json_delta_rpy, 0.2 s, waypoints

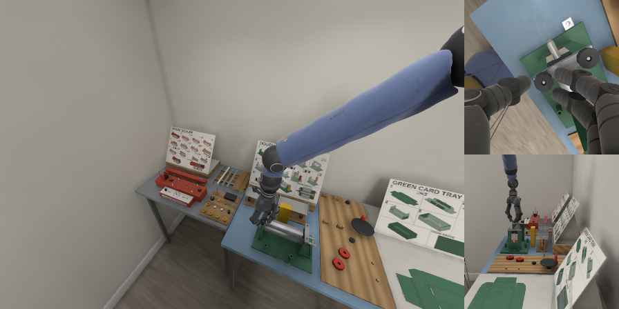R 582 82 176, -1 1 -100, 83 -55 -1, 28, tips 0 -25 176, 15 25 178, -15 25 178. Base. Camera 139 34 829, 75 35 -56, 42 -91 0

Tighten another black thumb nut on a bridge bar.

{"arm": {"position": {"x": -0.3, "y": 0.1, "z": 0.1}, "rotation": {"roll": 0.0, "pitch": 0.0, "yaw": -0.1}, "thumb": {"thumb_x": 0.0, "thumb_y": -1.1, "thumb_z": 0.8}, "index": {"index_x": 0.0, "index_y": 0.5, "index_z": -0.1}, "middle": {"middle_x": 0.0, "middle_y": -0.1, "middle_z": 0.0}}}
